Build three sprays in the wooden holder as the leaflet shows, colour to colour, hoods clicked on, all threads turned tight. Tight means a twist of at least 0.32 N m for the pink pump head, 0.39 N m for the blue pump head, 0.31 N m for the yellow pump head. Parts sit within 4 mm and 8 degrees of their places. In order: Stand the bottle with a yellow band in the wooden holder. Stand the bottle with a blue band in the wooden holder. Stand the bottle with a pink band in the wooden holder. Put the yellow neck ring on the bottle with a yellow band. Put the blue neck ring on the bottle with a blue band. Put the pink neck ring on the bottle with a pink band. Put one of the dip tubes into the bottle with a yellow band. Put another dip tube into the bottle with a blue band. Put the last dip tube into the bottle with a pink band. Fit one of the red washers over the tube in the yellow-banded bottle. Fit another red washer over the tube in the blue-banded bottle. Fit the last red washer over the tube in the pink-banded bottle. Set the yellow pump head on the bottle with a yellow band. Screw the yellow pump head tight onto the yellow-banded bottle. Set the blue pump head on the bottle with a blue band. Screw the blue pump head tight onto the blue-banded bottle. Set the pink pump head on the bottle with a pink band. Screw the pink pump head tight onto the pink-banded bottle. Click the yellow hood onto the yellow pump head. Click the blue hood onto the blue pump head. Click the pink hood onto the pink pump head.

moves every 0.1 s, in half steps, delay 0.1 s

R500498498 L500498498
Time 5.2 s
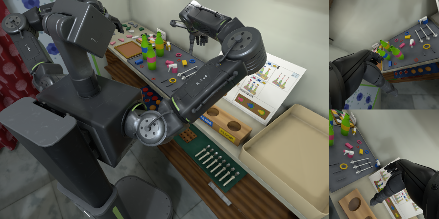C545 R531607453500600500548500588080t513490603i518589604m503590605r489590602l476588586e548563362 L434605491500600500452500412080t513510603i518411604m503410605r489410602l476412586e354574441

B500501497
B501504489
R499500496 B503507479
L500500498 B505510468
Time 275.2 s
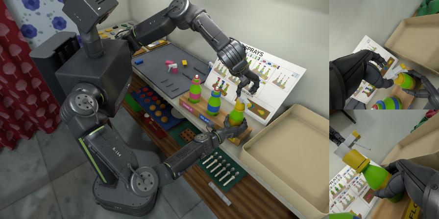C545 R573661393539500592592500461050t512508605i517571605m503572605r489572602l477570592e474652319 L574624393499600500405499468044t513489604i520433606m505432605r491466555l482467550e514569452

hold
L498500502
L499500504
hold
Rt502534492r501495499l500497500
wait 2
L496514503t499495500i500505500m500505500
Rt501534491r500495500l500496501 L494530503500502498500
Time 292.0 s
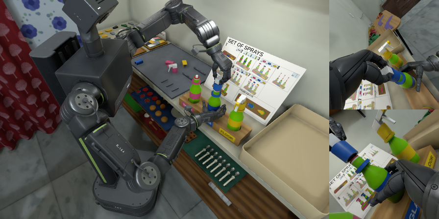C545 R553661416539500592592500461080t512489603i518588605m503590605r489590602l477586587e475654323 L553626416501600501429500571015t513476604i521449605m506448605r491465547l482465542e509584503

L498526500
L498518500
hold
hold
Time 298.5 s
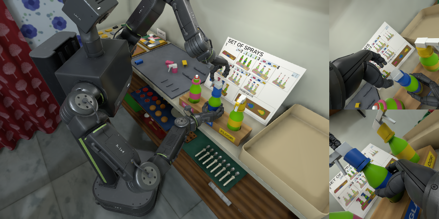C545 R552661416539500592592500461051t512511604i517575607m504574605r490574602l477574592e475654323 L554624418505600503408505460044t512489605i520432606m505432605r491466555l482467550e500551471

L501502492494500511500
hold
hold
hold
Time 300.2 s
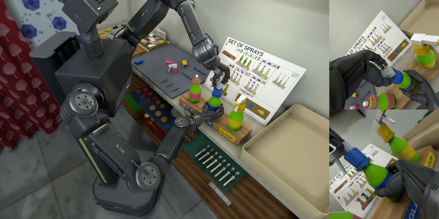C545 R552661416539500592592500461051t513511604i517575607m504574605r490574602l476573592e475654323 L554631416499600502414500449030t512483605i520440606m505440605r491466555l482467550e504554466

Lt500495500i500506500m500505500
Lt500495500i500506500m500505500
Lt500495500i500506500m500505500
L498500500500504500500t500499500i500506500m500505500
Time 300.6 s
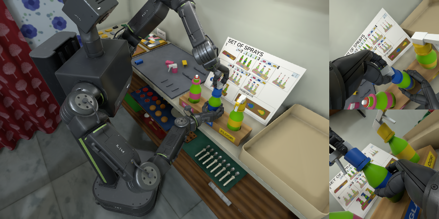C545 R552661416539500592592500461051t513511604i517576607m504574605r490574602l477574592e475654323 L554631416499600502414500448019t512478605i520447606m505446605r491466555l482467550e504554466

L498500500500528500500i500502499m500505500
L498500500498560502500t500500499i500501499m500505500
L498500500498590502500m500505500e515540603
L498500500498610502500t500485496i499508498m500504498l500500499e524574632
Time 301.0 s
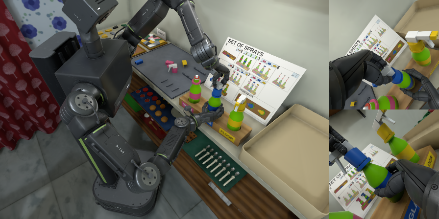C545 R552661416539500592592500461051t513511604i517575607m504574605r490574602l477574592e475654323 L554631416499600502403499476019t514480605i520448606m505451606r491466555l482467550e505556474

L498500502498620500500t501473491i498515495m500508495r500500497l500500498e520590635
L499500504498624500500t502465485i497519493m499513492
L498498502498624500500i496519492l501500498
L498498502498622500500t501468486r500500498l501499498
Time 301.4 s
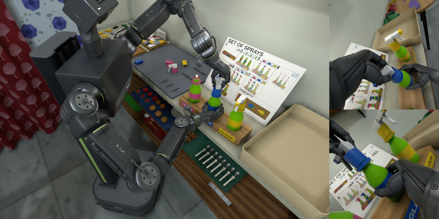C545 R552661416539500592592500461051t513511605i517575607m504574605r490574602l477574592e475654323 L554631416499600503412498548015t516477604i520447606m505451605r492466552l482467548e507570495

L500498500496612501500t499468486i497521491r500500498
L500498500496600501500t496469487i501522491r500500498l500500498
L498498500496584501500t492470487i503524490m501510494r500500498l500500498
L498496500498572502500t489471487i502524490r500500498e520542497
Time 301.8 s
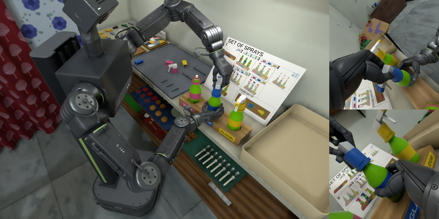C545 R552661416540500592592500460051t513511605i518575607m504574605r490574602l477574592e475654323 L554631416500600502456498590012t524475604i517446606m505454604r492466550l482466545e509582502

Ri500494501m499485498 L496498501498562502500t486470486i500522491m500508495r500499498l500499498
L496498499498558502500t483471486r500499498
L496498499498550502500t481470486m499507496
L496498499500542502500
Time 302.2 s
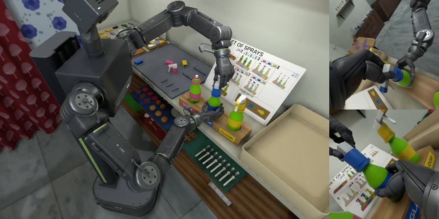C545 R552661416540500592592499460051t512510605i518575608m503574605r490574602l477574592e475654323 L554631416500600501489499599011t526474604i515445606m505455603r492465548l482465544e512587500

L496496499500526500500
L496496499500514500500
Lt480473486i502525490r500499499l500499499
hold
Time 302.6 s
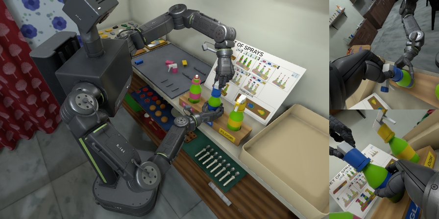C545 R552661416541500591591499459051t512510605i518575608m503574605r490574602l477574592e475654323 L554631416500600501499499600010t527473603i515444606m505455603r492465547l482465543e513589499

L496498501i502524491
Rt503533491r499495500 L496498501502498502500t485477491i500519493m500503498
L496498501502464502500t496492498i499506499m500501500e487476508
L496498501504426499500t500499500i497499500m500499501
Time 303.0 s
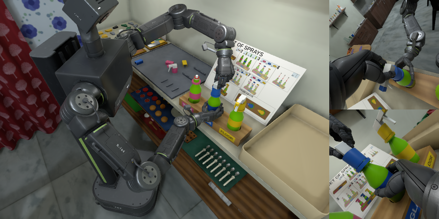C545 R553661416540500591591499460050t512511605i518575608m503573605r489574602l477574592e475654323 L555631416499600501493499600012t527475604i518445606m505455603r492464547l482464543e512588500

L494498501502408500500t500500499i498498500m500498500
L494498499500412498500t501500500i499497500m500499500
L496498499500430498500t501501499i499496500m500499499e483450494
L498496498500450498500t499504500i499495500m500494500r500500501l500500501
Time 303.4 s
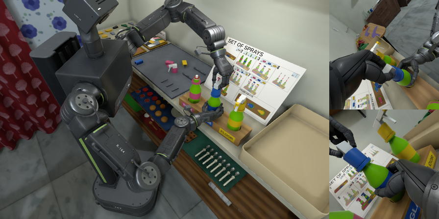C545 R552661416539500592592499461050t512511604i518575608m503573605r489574602l477574592e475654323 L554631416499600502444498583018t527477604i517441607m505451604r492464547l482464543e508578501

L498490498500470498500t493510500i501492499m500485500r500501503l501503503
L496480499t489515501i502489499m500480501l500501503
L496468499t490511501m500481500r500501505l500501504
Rt501530492i500491501m501485498r501494499 L496456501500500500500t493506500i502496499m500492500
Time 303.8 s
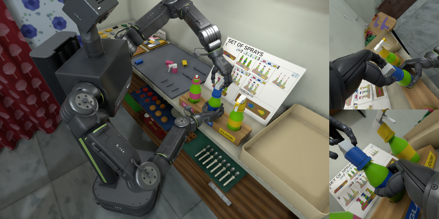C545 R553661416539500592592500461050t514512604i517576607m502573605r489574602l477574592e475654323 L554628416500600501434499575047t517490605i518431606m505431605r492465550l482466546e507574500

L493438507500504500500m500499501l500500502
L489424520500508500500t498500500i501500500m500502501r500500502l500500501e480484515
L473438552500514500500l500500501e464500546
L460468587500518500500t499500500r500501502l501501502e453526576
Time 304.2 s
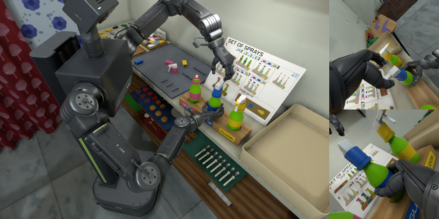C545 R553661416539500592592500461050t514512604i517576607m503573605r489574602l477574592e475654323 L553617420500600501437499578049t514491604i520430605m505430605r492466554l481466548e503573504

Rt500530492 L451506608500518500500e443554595
L451534617500516500500e437568596
L451550617500516502500e431578591
L450554615500516502500e425584582
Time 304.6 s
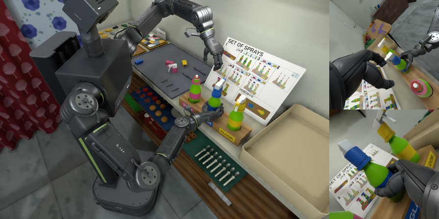C545 R552661416539500592592500461050t514512604i517576607m503573605r489574602l477574592e475654323 L545621440501600501446500584049t513491604i520430605m505430605r492467555l482467550e491583521

L448554613500516502500e420588573
L448554613502516502500
L448556613502516502500
L448556615502514502500
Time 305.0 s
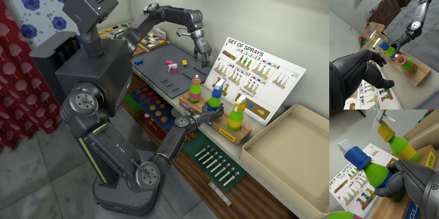C545 R552661416539500592592500461050t514512604i517576607m503573605r489574602l477574592e475654323 L536630460501600500454500589049t513491604i520430605m505430605r492467555l482467550e476600534

Rt499530492r500493500l500499500 L448556613500514502500
L450554613500516500500
L450554613502516500500
Rt499530492l500498500 L450554615502516502500e410542507
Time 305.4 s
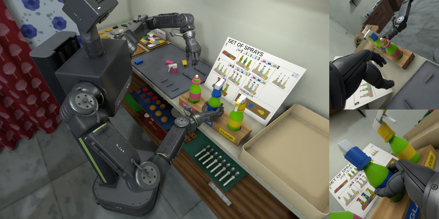C545 R552661416539500592592500461050t513512604i517576607m503573605r489574602l477574592e475654323 L528640480501600499462501593049t513491604i520430605m505430605r492467555l482467550e458615538

L448556615502514502500e413520503
L448556615502514502500e417496502
L448554615502514502500e427480501
L450554615502516502500e443468500
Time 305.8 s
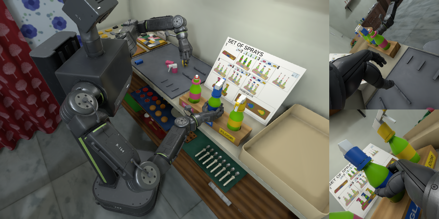C545 R552661416539500592592500461050t513512604i517576607m503573605r489574602l477573592e475654323 L519650501501600499471501596049t513491604i520430605m505430605r492467555l482467550e443617538

L454554610502516500500e458456500
L456554600502516500500e470452500
L463552578e484460500
L474548554504506501500e496470501
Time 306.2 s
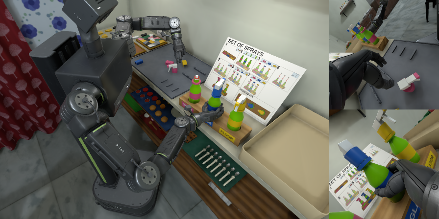C545 R552661416539500592592500461050t513512604i517576607m503573605r489574602l477573592e475654323 L512660518501600499480502598049t513491604i520430605m505430605r492467555l482467550e436610538

L484532531e502480502
hold
hold
hold
